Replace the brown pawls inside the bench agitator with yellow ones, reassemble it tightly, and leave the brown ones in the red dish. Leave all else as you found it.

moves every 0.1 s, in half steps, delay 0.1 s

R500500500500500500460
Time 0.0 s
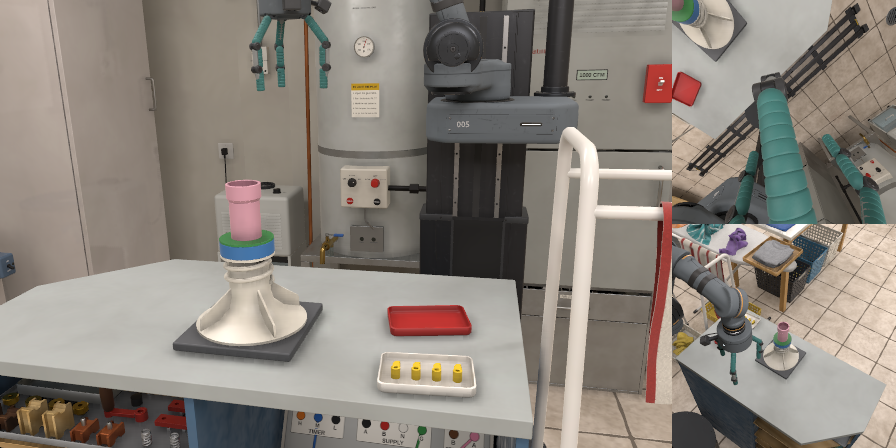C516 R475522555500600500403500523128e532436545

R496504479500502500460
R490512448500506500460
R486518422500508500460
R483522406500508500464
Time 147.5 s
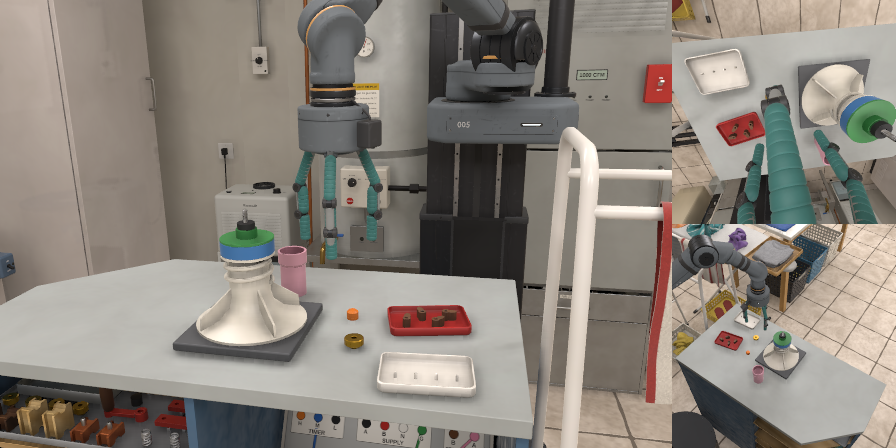C516 R499575461500600500411500455102e533465495

R523604490500446500500
R519602492497452500500
R512594494497466500500
R505580497
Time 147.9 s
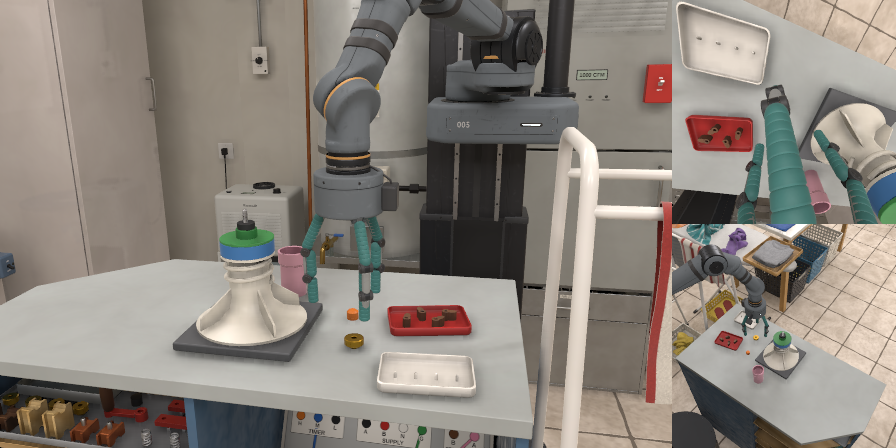C516 R504598460501600500435501424102e530477488

R501552498
R500520500
hold
hold
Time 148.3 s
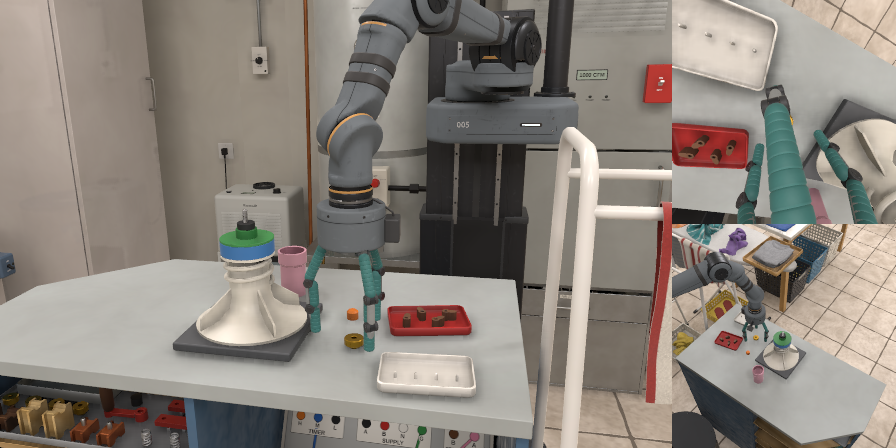C516 R504607459500600500437500422102e528486485

R501514498500500500460
R501528498500500500460
R501520498500500500460
R500506500500500500460
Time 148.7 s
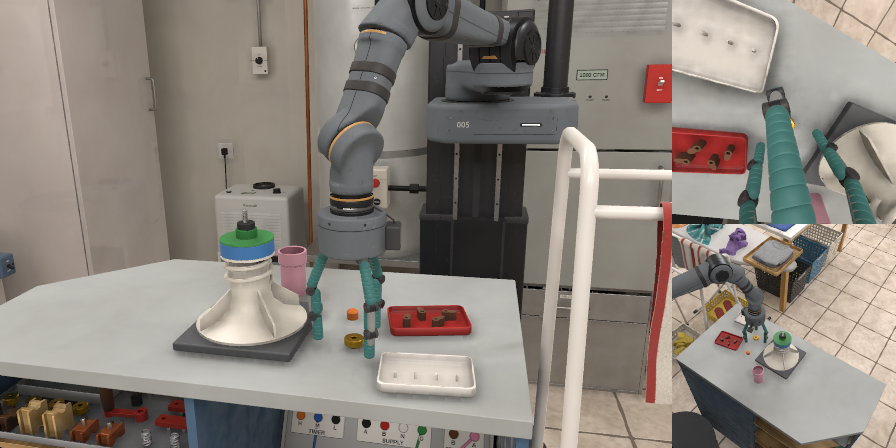C516 R504611459500600500437500422094e527488485

R500500500499500502460
R500500500500500500463
hold
hold
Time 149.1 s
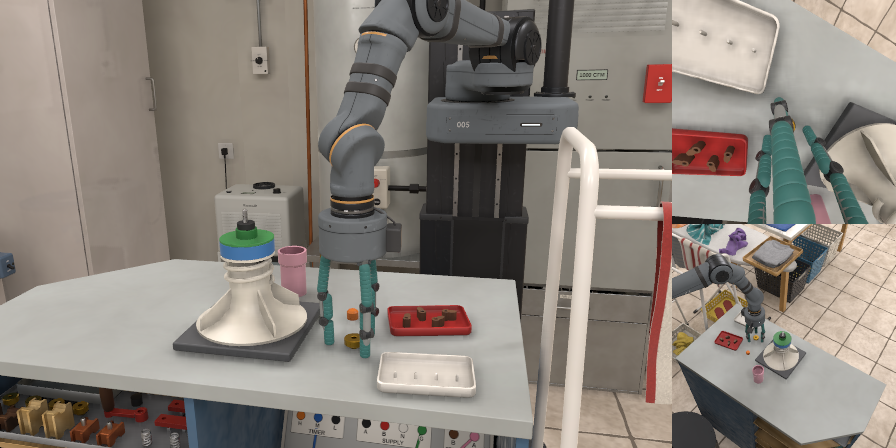C516 R504611459500600500437500422059e527489485

hold
hold
hold
R500500500500500500479
hold
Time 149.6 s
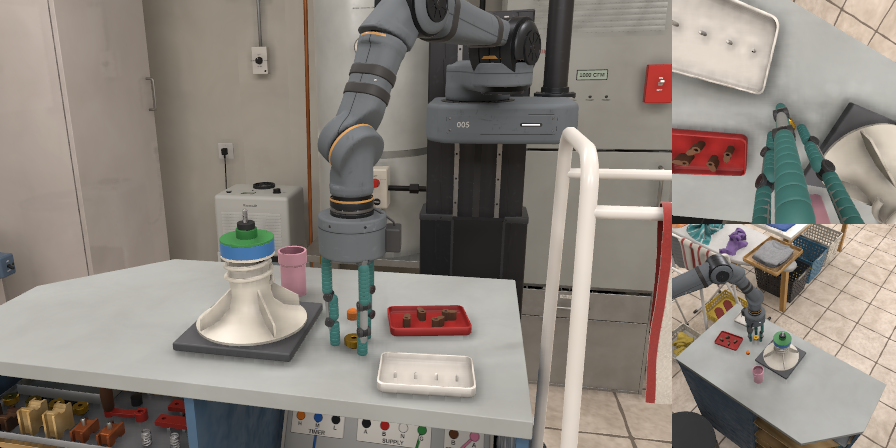C516 R504611459500600500437500422044e527489485

hold
hold
hold
hold
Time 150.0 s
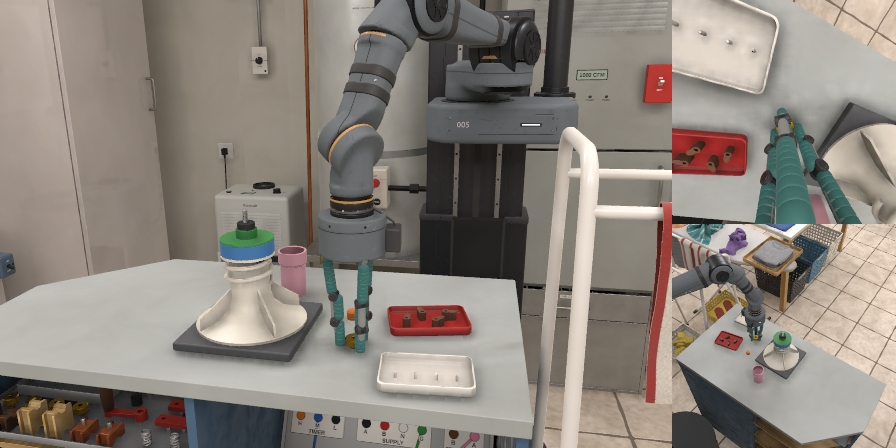C516 R504611459500600500437500422028e527489485

hold
hold
R500488500
R500468500e514480509
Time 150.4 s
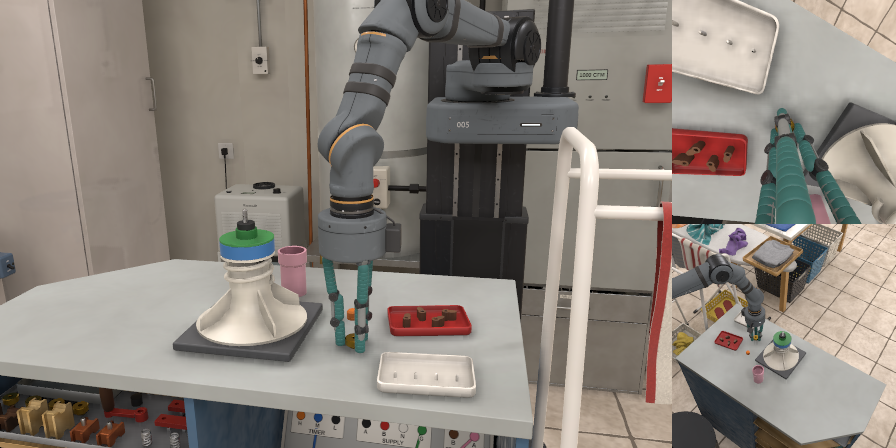C516 R504611459500600500437500422028e527489485

R496442502e516458515
R495416503
R488402506502494501500
R481398508501488498500
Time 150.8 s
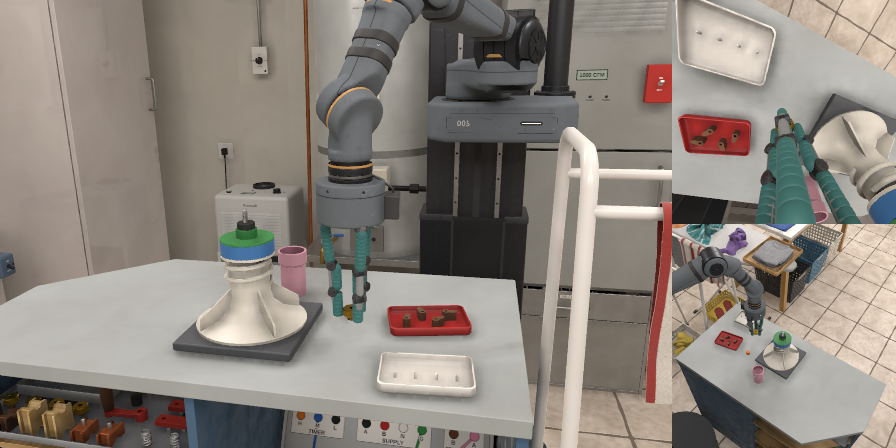C516 R503596459500600499437499422028e530480488

R477398510501486498500
R476396511501484498500
R474400510501484498500
R474410510501484498500
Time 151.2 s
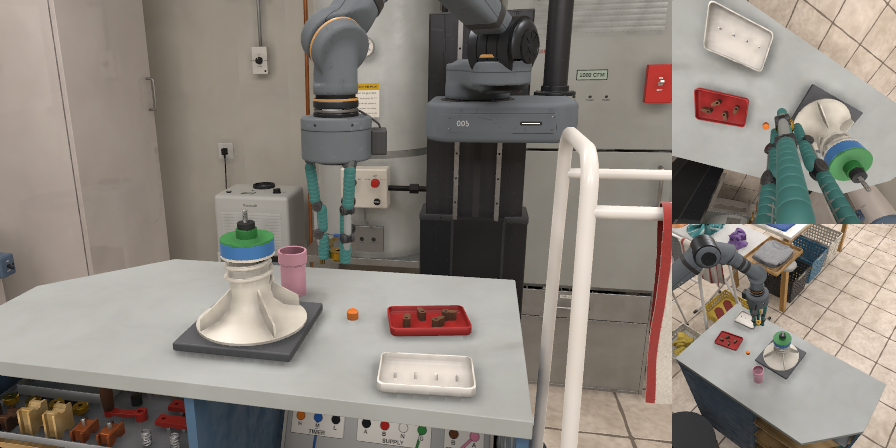C516 R498573462500600499447499415028e532465494

R468426510501484498500
R460436514500484500500
R451450519500486500500
R440462523500486500500
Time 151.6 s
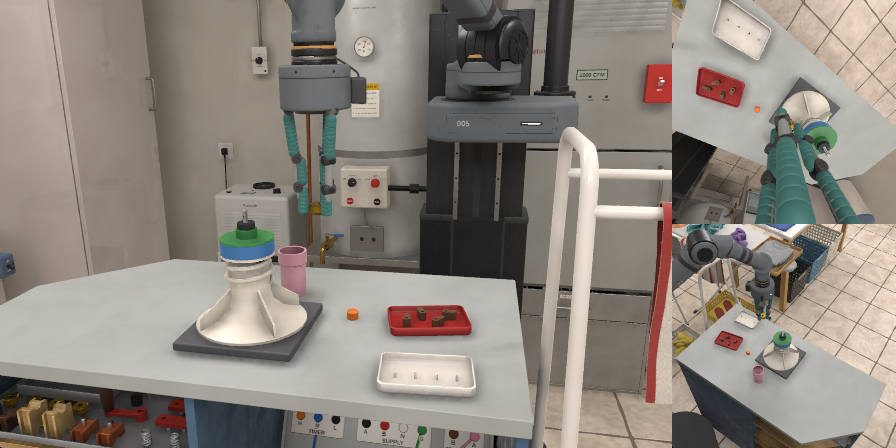C516 R489556465500600500458500409028e528456501

R427474526500484500500
R419486530500484500500
R418496531500484500500
R421502531500484500500
